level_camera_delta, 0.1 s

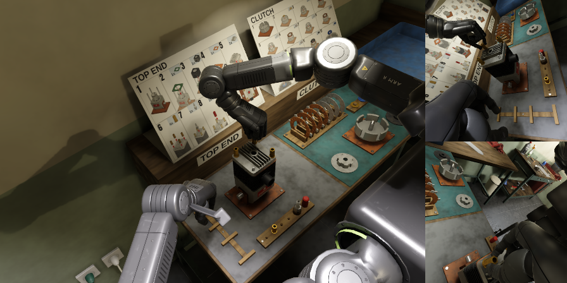R 54 703 685, 0 100 0, 95 0 -30, 1, tips 15 36 125, 15 61 126, 6 44 74, -10 40 66, -22 39 59. L -82 695 421, 0 100 0, -37 0 -93, 13, tips 15 -27 124, 15 -67 126, 7 -43 74, -10 -40 66, -21 -39 60. Base. Camera 1787, -7 72 69, 100 10 0

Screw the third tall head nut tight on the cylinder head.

R499500500500518501499t501510496i502486496m500500497r500500498l501501498 L500500500t500500500i500500500m500500500r500500500l500500500 B500500500
